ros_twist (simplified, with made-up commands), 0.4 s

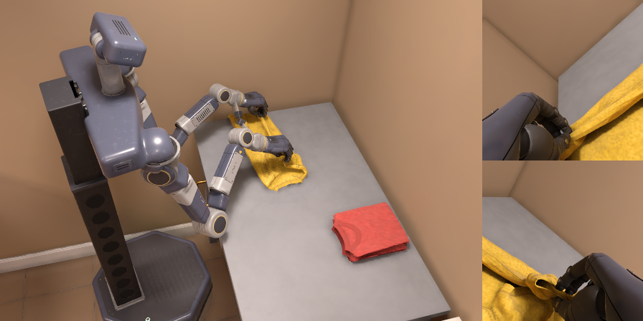R 564 -98 881, 29 -1 -96, 95 -9 29, 1, tips 17 43 122, 22 59 126, 4 58 125, -13 53 121, -28 55 110. L 608 157 860, 31 7 -95, -95 11 -31, 0, tips 16 -49 121, 22 -58 126, 4 -53 125, -13 -50 122, -27 -52 109. Base. Camera -117 -1156 2180, 30 62 -73, 90 -43 0

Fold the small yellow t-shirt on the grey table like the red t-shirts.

right_twist: {linear: {x: -0.031, y: -0.003, z: -0.012}, angular: {x: -0.01, y: -0.04, z: 0.00}}
right_gripper: {position: 0.000}
right_thumb: {thumb_x: 0.000, thumb_y: 0.000, thumb_z: 0.000}
right_index: {index_x: 0.000, index_y: 0.000, index_z: 0.000}
right_middle: {middle_x: 0.000, middle_y: 0.000, middle_z: 0.000}
right_ring: {ring_x: 0.000, ring_y: 0.000, ring_z: 0.000}
right_little: {little_x: 0.000, little_y: 0.000, little_z: 0.000}
left_twist: {linear: {x: 0.001, y: 0.000, z: -0.008}, angular: {x: 0.00, y: -0.03, z: 0.00}}
left_gripper: {position: 0.000}
left_thumb: {thumb_x: 0.000, thumb_y: 0.000, thumb_z: 0.000}
left_index: {index_x: 0.000, index_y: 0.000, index_z: 0.000}
left_middle: {middle_x: 0.000, middle_y: 0.000, middle_z: 0.000}
left_ring: {ring_x: 0.000, ring_y: 0.000, ring_z: 0.000}
left_little: {little_x: 0.000, little_y: 0.000, little_z: 0.000}
cmd_vel: {linear: {x: 0.000, y: 0.000}, angular: {z: 0.000}}
